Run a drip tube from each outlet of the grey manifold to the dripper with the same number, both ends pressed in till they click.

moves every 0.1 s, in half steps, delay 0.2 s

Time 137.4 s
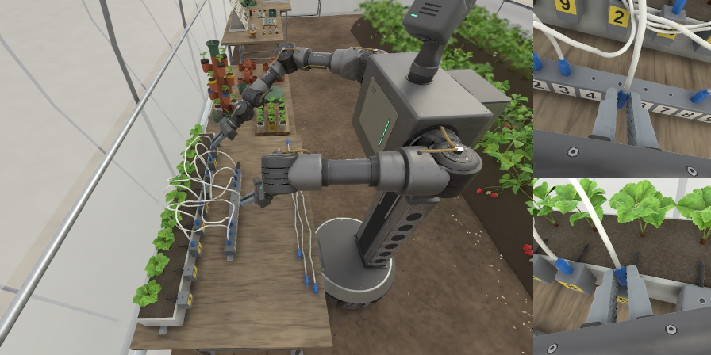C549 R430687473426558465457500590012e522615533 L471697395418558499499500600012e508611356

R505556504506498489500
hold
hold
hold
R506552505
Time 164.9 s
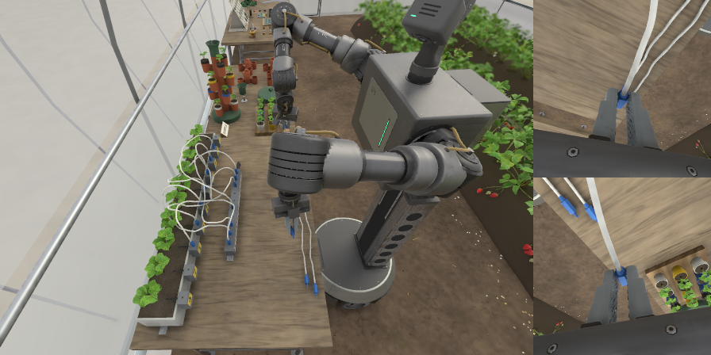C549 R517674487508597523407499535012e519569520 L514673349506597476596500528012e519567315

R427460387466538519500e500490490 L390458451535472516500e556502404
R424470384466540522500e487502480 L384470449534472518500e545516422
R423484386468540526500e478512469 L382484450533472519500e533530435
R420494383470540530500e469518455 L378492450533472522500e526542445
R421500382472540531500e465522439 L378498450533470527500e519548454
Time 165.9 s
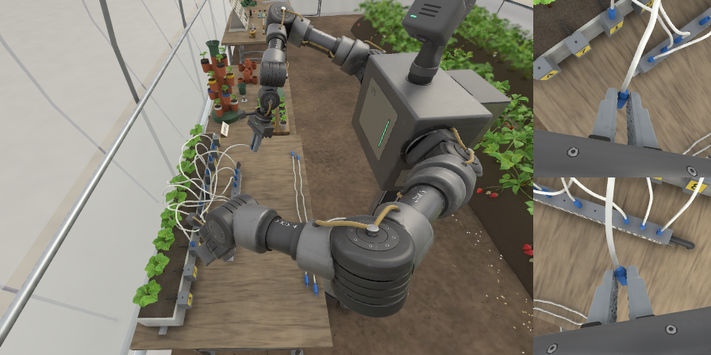C549 R479662429461590479453500588012e509572495 L456661325467589532570500572012e536583281

R467600451488544546500 L448560486526468539500
R485614474492542544500 L472568494523470537500
R497614490494532538500 L493566502519474531500
R502604497497524530500e518626391 L502562507514480525500
R503578502500514517500e519588434 L504546508508490513500
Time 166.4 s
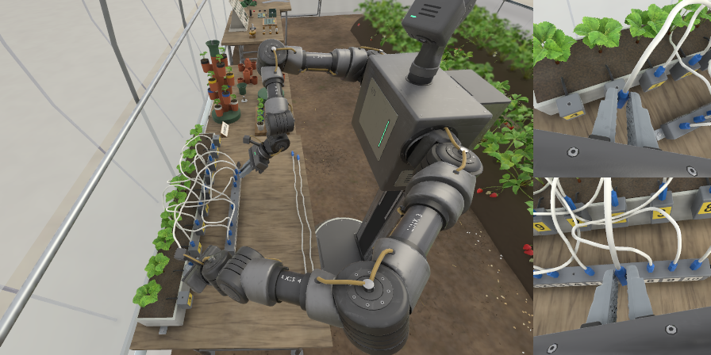C549 R469683415425566493490500600012e504598459 L441674320433566535547501588012e542604273

R503550502 L501530508
R503526502
L501506506500500500500
hold
R500500500
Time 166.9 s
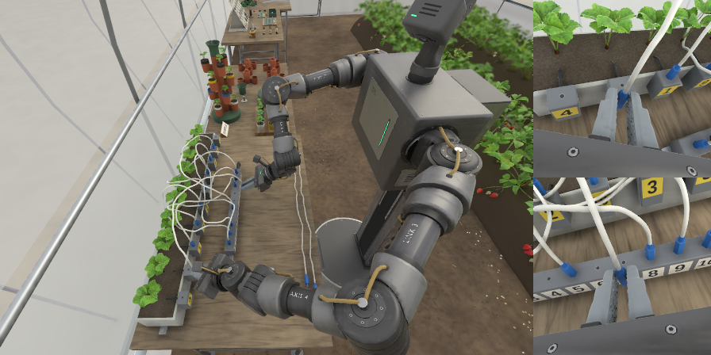C549 R470698415419558499499500600012e506610450 L441682320426558533541500591012e542611273

R500500500 L502500501
hold
hold
hold
R502500501 L502500501
hold
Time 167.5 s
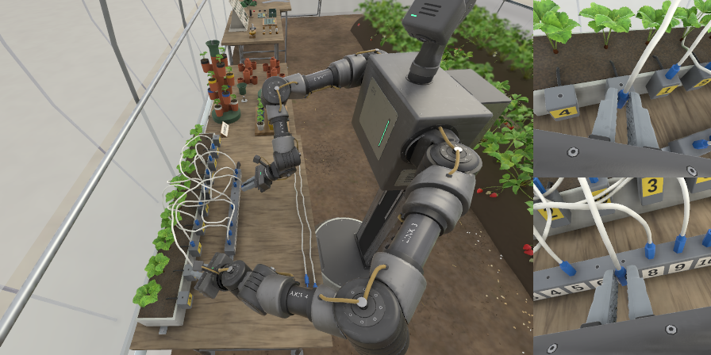C549 R470698415419558499499500600012e506610450 L441682321426558533541500591012e542611273

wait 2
L483500510
L464502518
L456504522
L461504519
L473506513
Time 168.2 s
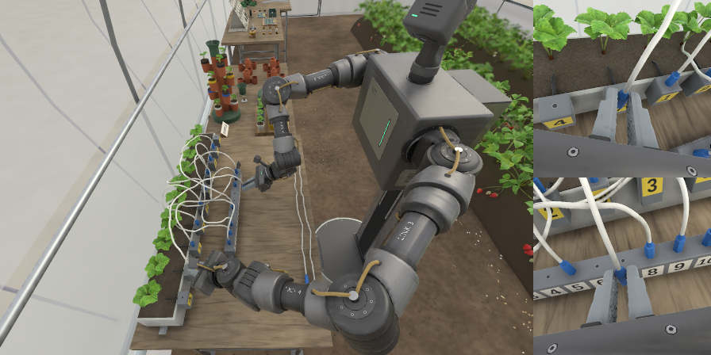C549 R470698415419558499499500600012e506611450 L436683323426558534541500591012e538612277

L488508506
L497510500
L500514500
L500520500
L501526498500500497500
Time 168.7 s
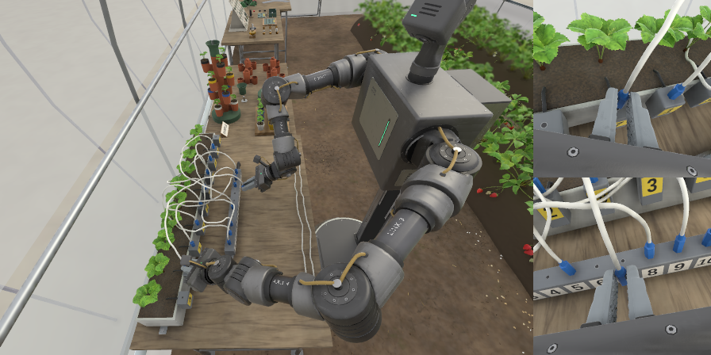C549 R470698415419558499499500600012e506611450 L432685325426558533541500591012e535614281

L502532497496500495500
L502542497496500492500e485508517
L504548495496498492500
L504554495496500489500
L505548494496500489500
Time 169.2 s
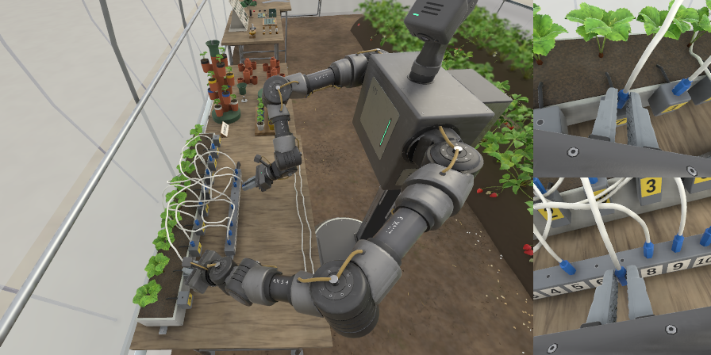C549 R471697415418558499499500600012e506611450 L432689325426558533541500591012e533616283

hold
hold
L504530498499500492500
L501514498499500494500
L500504500500500497500
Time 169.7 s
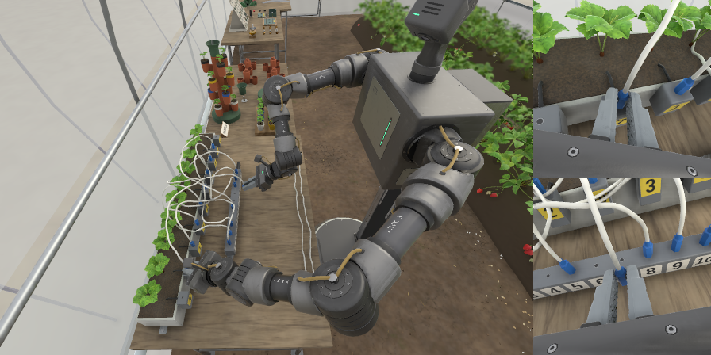C549 R471698415418558499499500600012e506611450 L432689325425558533541501591012e533616282

L499496502500500500500
L499494502
hold
hold
L502498501
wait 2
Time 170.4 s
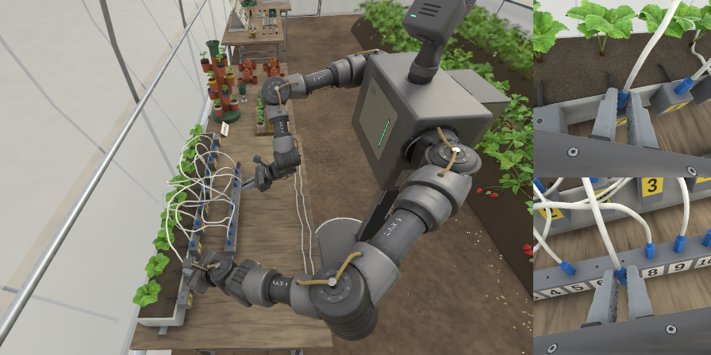C549 R470698415419558499499500600012e506610450 L432689325426558533541500591012e534615282

hold
R483500500e494504518 L502498501500500500511
R461498499e491506536
R453500500499498502500e488508546
R457502501e493508540
R473506500e494506525 L500502500
R486508499e500506510
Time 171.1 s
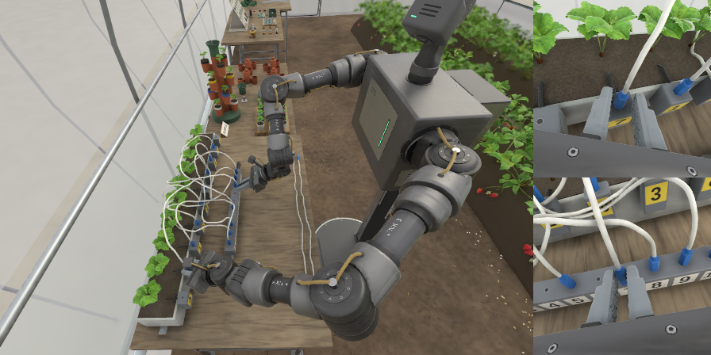C549 R462698415418558499499500600012e504612458 L432688325425558533540500591023e534615282

R497512498e498510506
R500514500e502522511
R502520501500500497500e502524514
R500526503501500496500e502522511
R500528503499500494500
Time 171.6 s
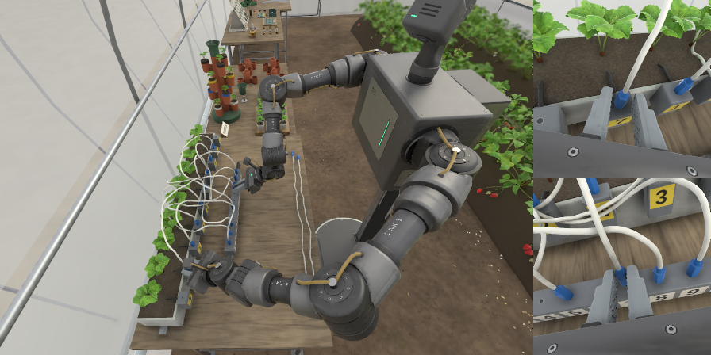C549 R460701414418558499498500600012e504616461 L432689325426558533541500591023e534616282

R500532503500500493500
R500536503500500490500
R500540503501500488500
R502540504
R502540504
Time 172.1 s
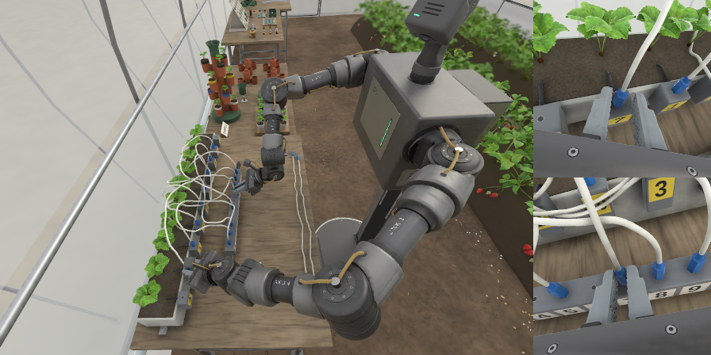C549 R460703415419558499498500600012e504618462 L433688325425558533541500591023e534616282

hold
hold
hold
hold
L493506500
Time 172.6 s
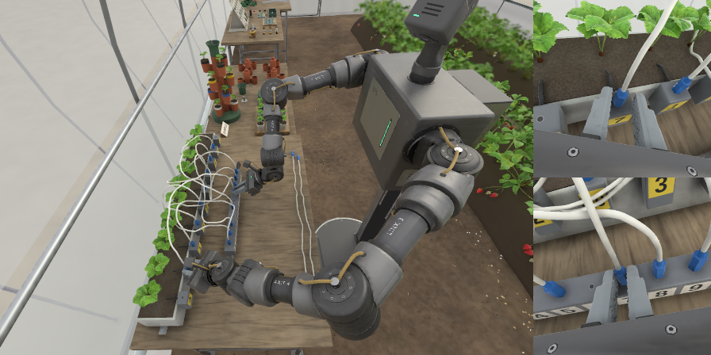C549 R459704415419559498498500600012e505618462 L433688325425558533541500591023e534616282

L490508500
L490508500
hold
hold
hold
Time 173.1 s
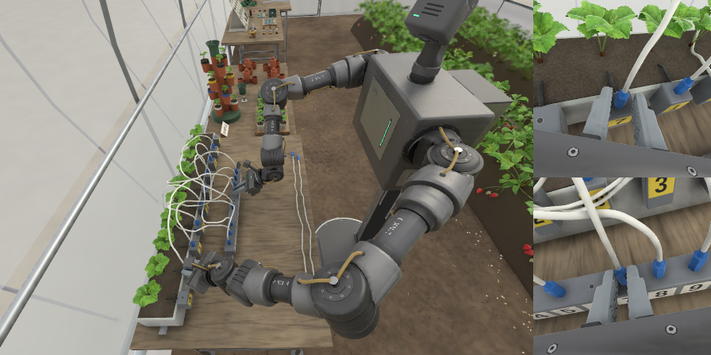C549 R459704415419559498498500600012e505618462 L432689325425558533541500591023e533616282

R502528504
R502518501500500493500
R502506501501500498500
R502500501500500500500
R502496501500500503500
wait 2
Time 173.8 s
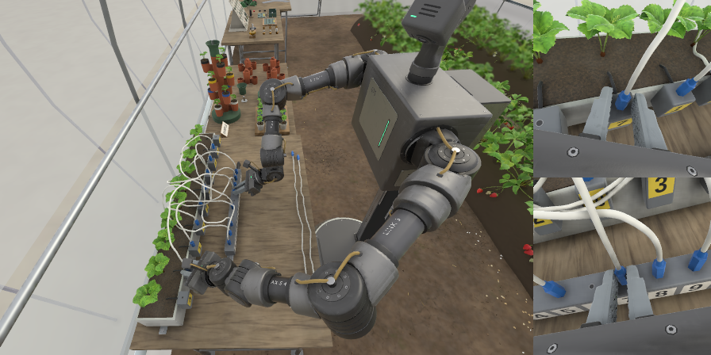C549 R459704415419559499498500600012e505618462 L431689325426558533541500591023e534616282

hold
hold
R502500501500500500500
hold
hold
hold
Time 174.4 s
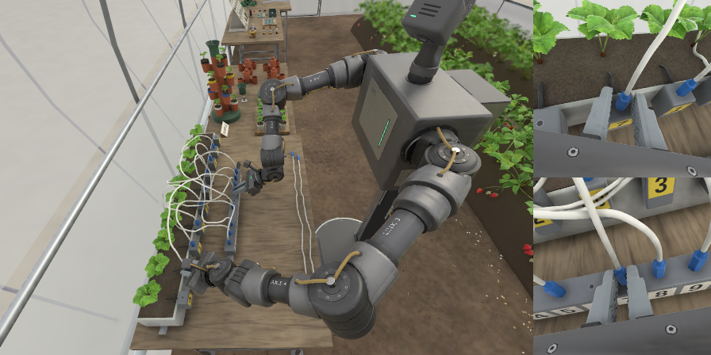C549 R459704415419558498498500600012e505618462 L431689325426558533541500591023e534616282

R500500500
hold
hold
hold
R500500500500500500511
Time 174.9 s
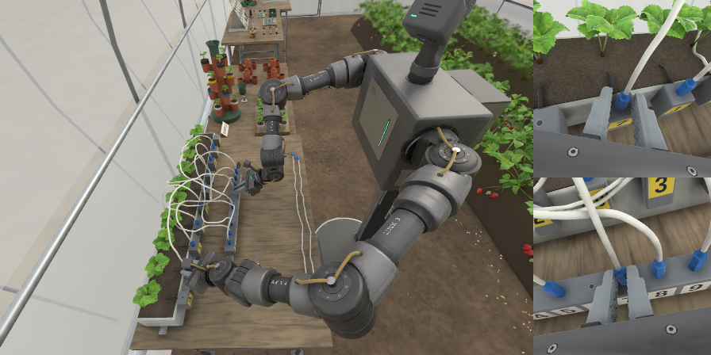C549 R459704415419558499498500600012e505618462 L431689325426558533541500591023e533616282

hold
hold
hold
R504498501 L503496500
R520484503 L515486493
R542466506501498498500 L534470488498502499500
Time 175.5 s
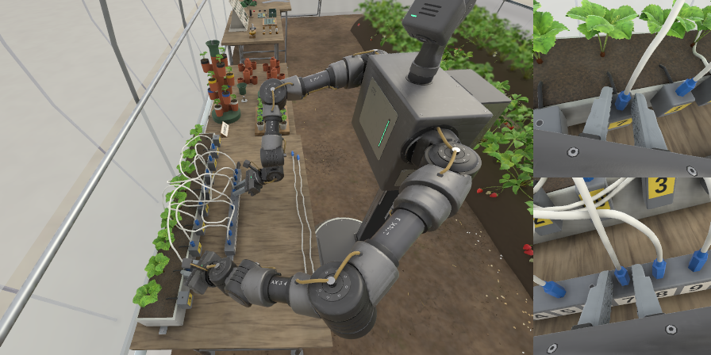C549 R460704415419558499498500600023e505618462 L431689325426558533541500591023e534616282

R567446517500488490500 L565456483496508492500
R582434533501476478500 L590448482492514484500
R580438554507466468500 L606458491486522472500
R573450569511458458500 L612470500479530462500
R569470575513454455500 L608484508474534458500e508426496
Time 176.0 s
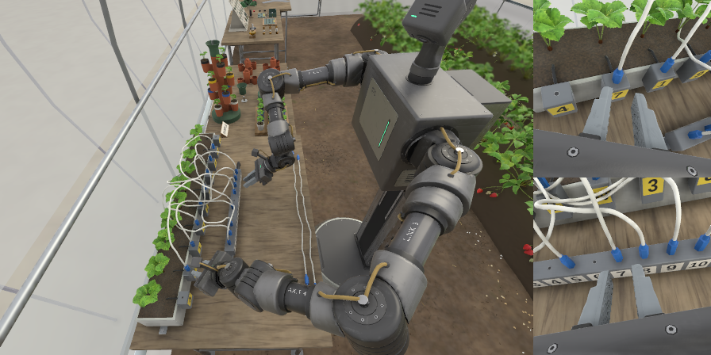C549 R476691421428569488484500599023e502609476 L449679321435567536549501587023e544604271

R564486575514454453500 L603494509471534459500e493432510
R564496575518452456500 L601502508469534462500e483440520
R562500571521452458500 L599508504467534463500
R561504570527452460500 L598514502463534465500
R558504570530454463500 L593518502462534467500e463476537
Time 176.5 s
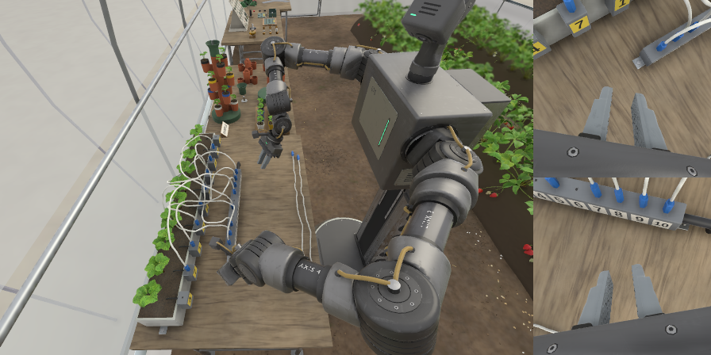C549 R492688440467592479446499584023e508596509 L475678323472592529572501569023e543589273

R557506572533454465500 L592522503461534469500e456486542
R557508572534454468500 L592524503459534472500e451480553
R558506573537454470500 L593522502456534475500e445476564
R560508574540454473500 L595524503455532477500
R560504574541454478500 L594522505455532480500
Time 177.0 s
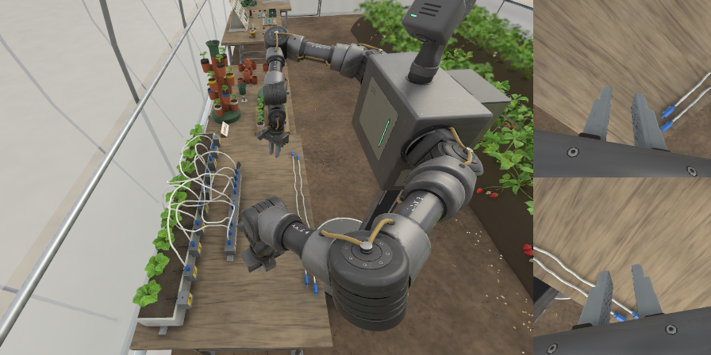C549 R507689458500600501416499555023e509590510 L499683323500600498590501544023e533583284

R561508575544452480500e481482424 L599528504453534483500e429500597
R565514578546454484500e477486406 L598534502453534486500e425518619
R563524576546454489500e478512392 L593546502456532490500e423548635
R554546568545456493500e478548372 L575564503459528492500e429578649
R538564550540462497500e484580374 L550572502465524494500e444582650
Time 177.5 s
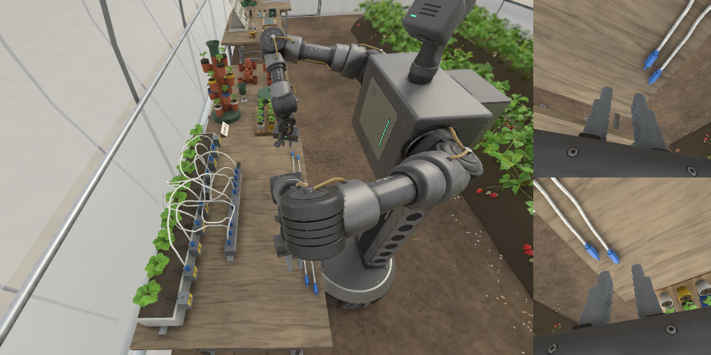C549 R523692477506591540401500517023e504588491 L524691324506590458599501516023e515587311

R520562527526476499500e494580414 L524562501480514497500e471566610
R508546509 L509542502493506500500e489538552
R503522502 L504520501
R503506500500500500500 L503506500500500500500
L500500500
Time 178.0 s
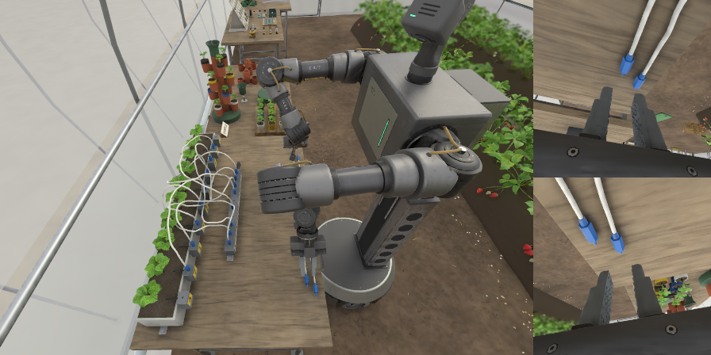C549 R528705484499582557400500498023e502603473 L531705324502582443600500505023e508601333

hold
hold
hold
L503498500
L506496499
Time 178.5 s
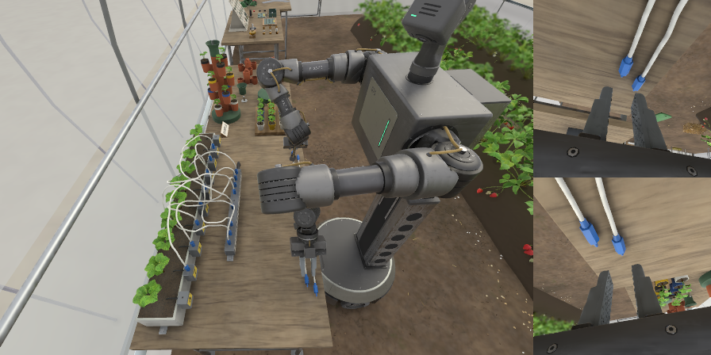C549 R528705484499582557400500498023e502603473 L530705324503582443600500505023e508601333

hold
hold
hold
R500518500 L497518500500502500500
R497536500 L496538502500506500500
R497546500500502500500 L496548502
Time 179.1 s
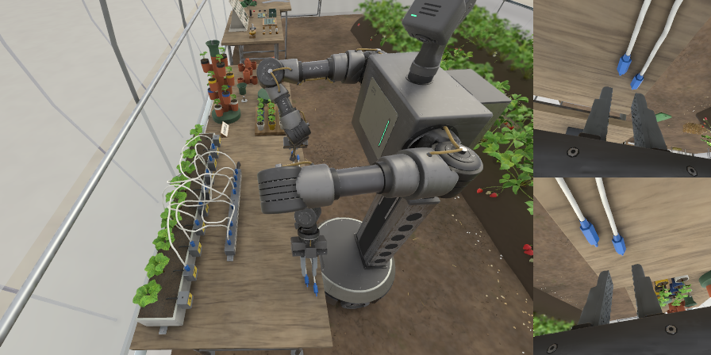C549 R528705484499582557400500498023e502604473 L531704324502582443600500505023e508601333

R496544499 L496546502500504500500
R500536500 L497538500
R500524500 L500526500
R500512500 L500512500
hold
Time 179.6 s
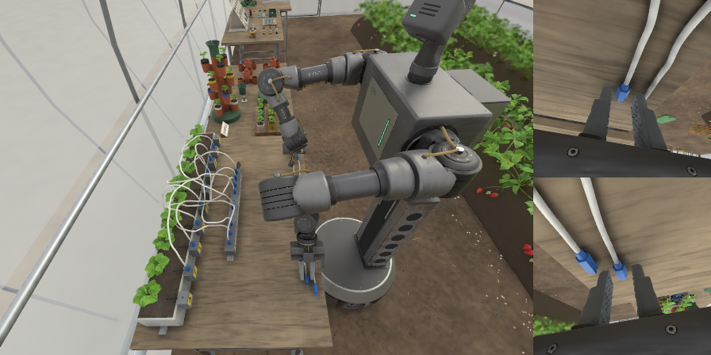C549 R528715484499582557400500499023e503613473 L530715324501582442600500501023e508611335

hold
R502502501500500500477 L500500500500500500477
hold
R500502500
L499500502
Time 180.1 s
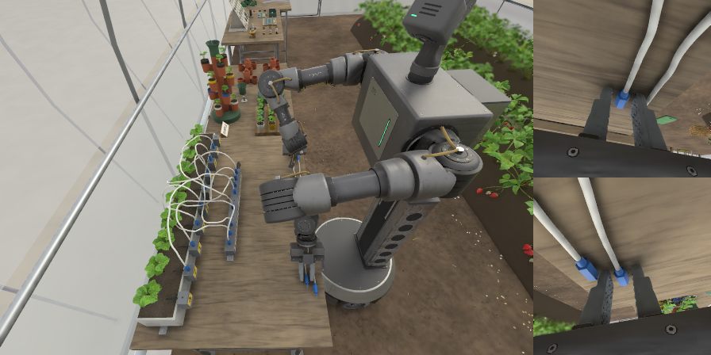C549 R528716484499582558400500499013e503614473 L530716324501582443600500501013e508612335

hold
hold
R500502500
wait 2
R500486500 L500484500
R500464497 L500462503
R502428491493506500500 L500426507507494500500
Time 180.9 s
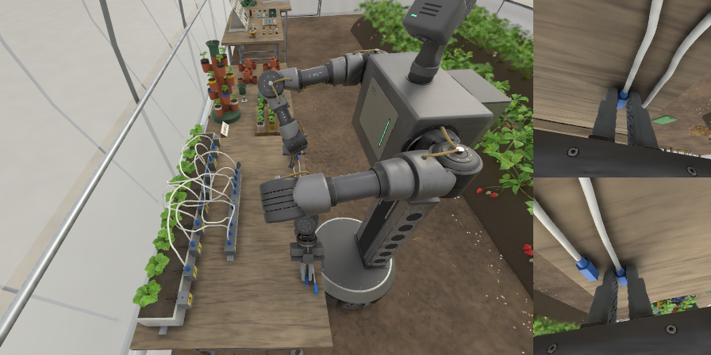C549 R528716484499582558400500499012e503613473 L530716324501582443600500501012e508611335

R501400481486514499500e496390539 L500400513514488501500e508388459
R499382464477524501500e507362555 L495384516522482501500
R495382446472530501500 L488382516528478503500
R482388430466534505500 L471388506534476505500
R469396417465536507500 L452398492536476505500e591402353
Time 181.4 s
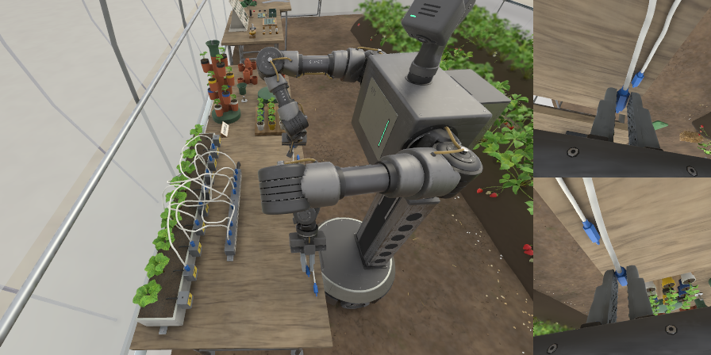C549 R527694479505588547401499511012e504585483 L529693327504588453599500510014e512583321

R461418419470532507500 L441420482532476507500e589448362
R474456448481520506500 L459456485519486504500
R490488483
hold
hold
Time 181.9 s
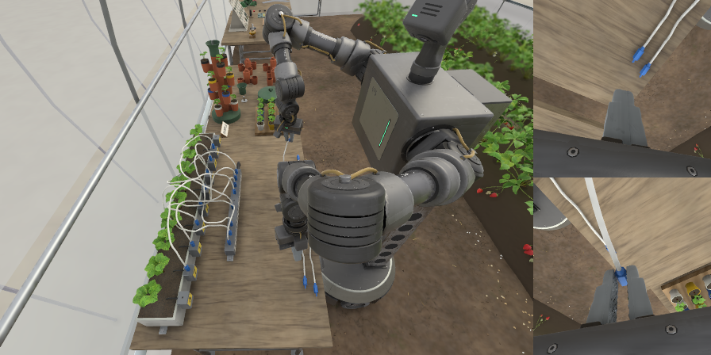C549 R521674462508597524406499534012e510569494 L520674325506597477596500527000e528570296

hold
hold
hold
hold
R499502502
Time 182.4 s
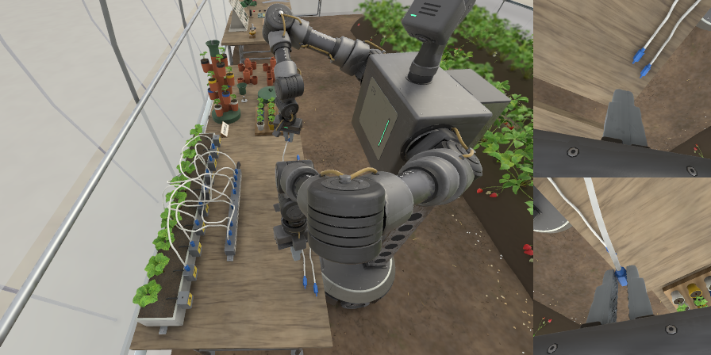C549 R521674463508597523406499534012e510569494 L519674326506597476596500527000e528570296

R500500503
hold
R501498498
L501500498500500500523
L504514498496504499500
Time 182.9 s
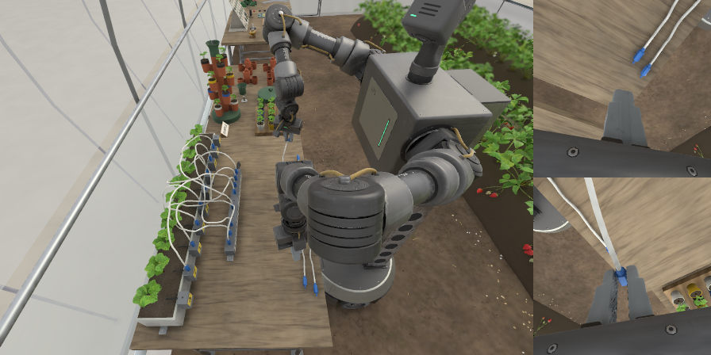C549 R521674463508597523406499534012e510569494 L519674326507597476596500527000e528570296

L510534497490510497500
L521564495479520495500
L528592493468530493500
L530604493462534494500
L530604493462534497500e433624637
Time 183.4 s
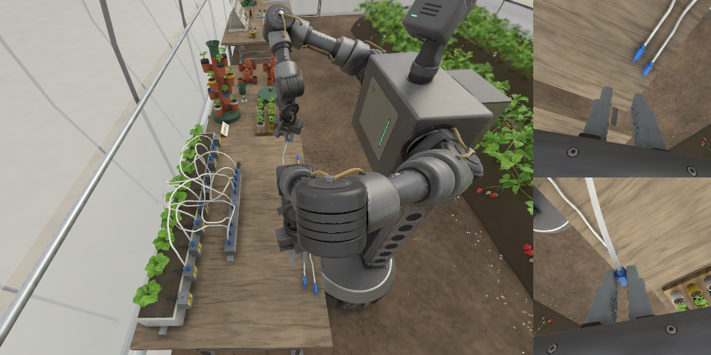C549 R521674463508597523406499534012e509569494 L522683325506594466599500517023e518580308

L526582495470526500500
L518554496483516503500
L510528497494508501500
L505510496
hold
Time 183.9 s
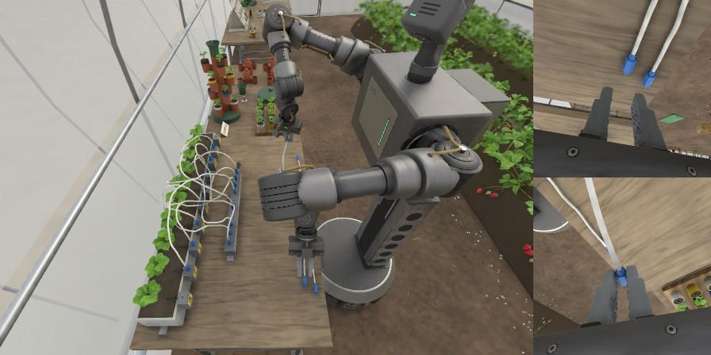C549 R521674463508597523406499534012e509569494 L528704323497582443600500495023e508603330

hold
L499518502499498502500
L499536502
L500546500
L500542500
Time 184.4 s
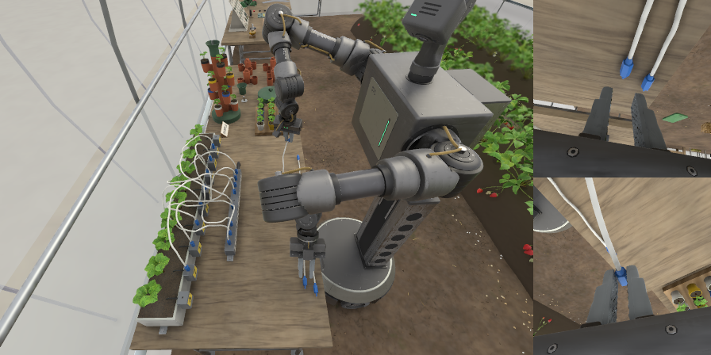C549 R521674463508597523406499534012e509569494 L528707323497582442600500495023e508607331

L500534500
L500524500
L500512500
hold
hold
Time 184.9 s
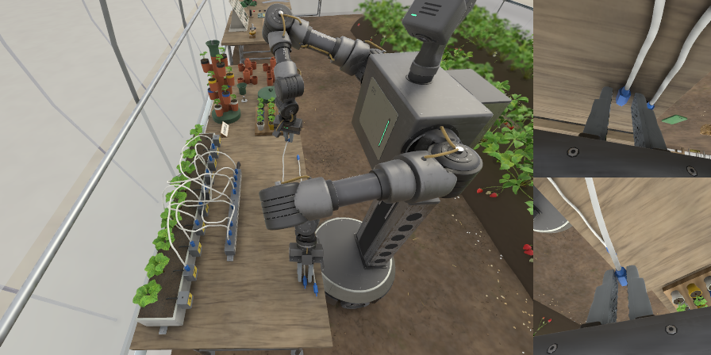C549 R521674463508597523406499534012e509569494 L528716323497582442600500495023e509614331

L500500500500500500477
hold
hold
hold
hold
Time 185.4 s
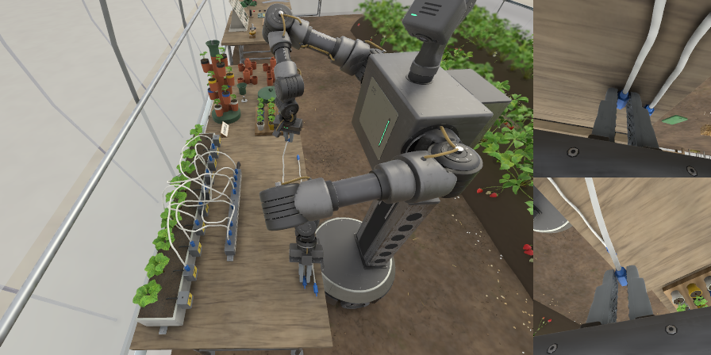C549 R521674463508597523406499534012e509569494 L528716323497582442600500495012e509614331

hold
R500496500 L500484500
R498492499 L500464503500498500500
R496484492496504502500 L501432508506494499500
R491476486490510503500 L500406513513490500500
R485472474485516507500 L497386515522484501500e519368437
R477472461480522510500 L491384516527478500500
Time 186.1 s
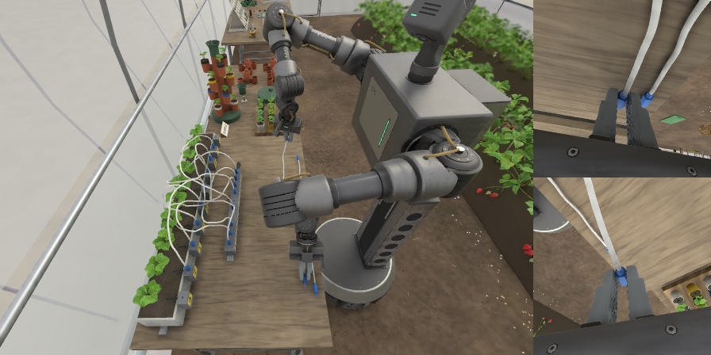C549 R520672462508597522407499536012e511567496 L528706324498583445600500497012e509601327

R464472444476526512500 L474384508533474502500
R457474431475528514500 L455392497538472503500
R449478420475528517500 L434406481538472506500
R444480411475530517500e496500482 L417418471538470509500
R441484409477530518500e491502468 L405436464537470510500
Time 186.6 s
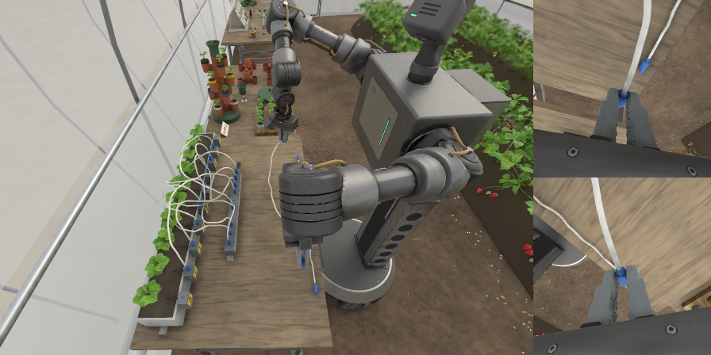C549 R512665449500600502417499555012e513565500 L521677326505595470598500518011e527571298

R439488408477528521500e488506459 L394446462536472512500
R439492408479528522500e487510450 L388460460535472516500e548526438
R439494405479528522500e486514442 L384470459534472518500e532538454
R440496403481528523500e486516432 L383484456533470519500e515538469
R440498403482528524500e487516423 L379492455532470521500
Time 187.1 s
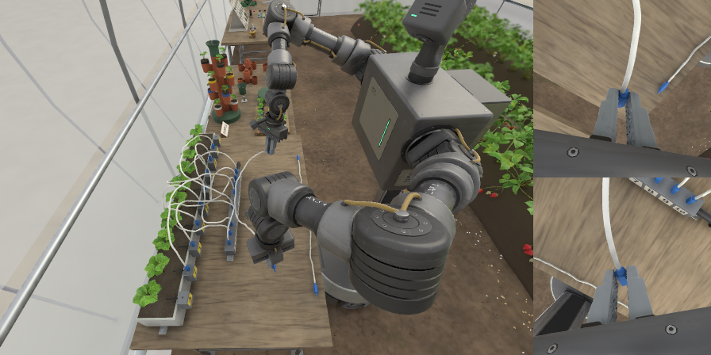C549 R496662425482597485434499575012e510567488 L495663317499600503590500543011e542572279

R440500406483530527500e491516414 L378498457531470523500
R441500409483532530500 L375502460531470525500
R441504409483534533500 L374504462532466531500
R444512411485536534500 L377510464534464535500
R451542422488536536500 L393526470531462538500
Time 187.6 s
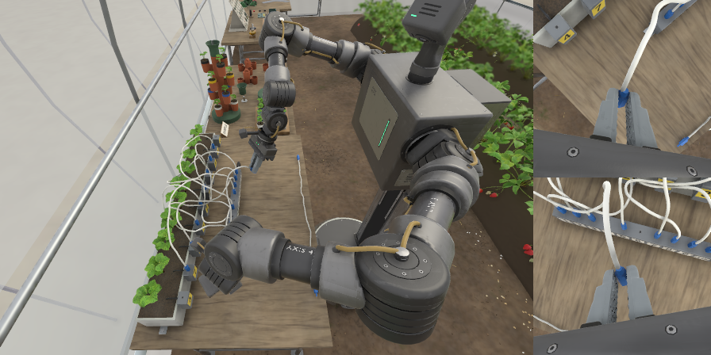C549 R481661401456587479457500590012e508571466 L464661306476593528576500565011e541583276

R461572439491536538500e512596372 L415544477530462540500
R477598463493534537500e514626386 L447560488526464539500
R490612483495532534500e522640399 L475568497523468537500
R499610494497526528500e524644431 L494564505517474530500
R504602501499518522500e525646463 L501560508514480525500
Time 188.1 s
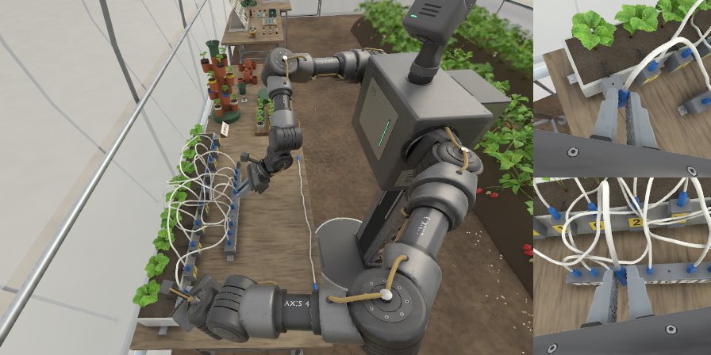C549 R470677385427567490487500599012e511596437 L442670299439570536552501586011e547603270

R505578504500510513500e515614493 L501546508508488513500
R502552504e508572506 L501532506
R500524503e501530508
R500508503 L502506504
hold
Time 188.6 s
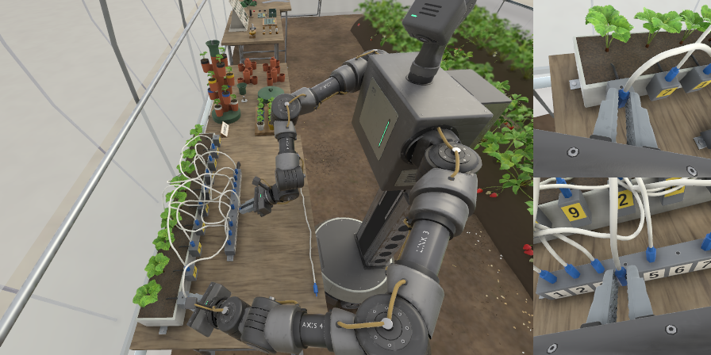C549 R470697384418557499499500600012e514620433 L441682299425558533541500591011e550613268

hold
hold
L483504510502500501500
L467508518502502501500
L459508522
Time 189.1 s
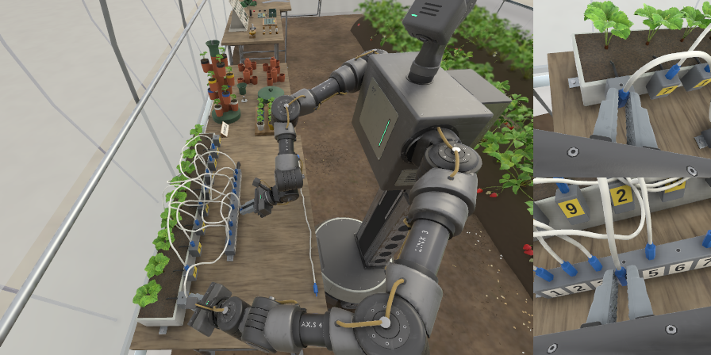C549 R470697385418557499499500600012e514620433 L441682299426558533541500591011e549614269

L461506519
L475506514
L487508508
L496510502
L500514500
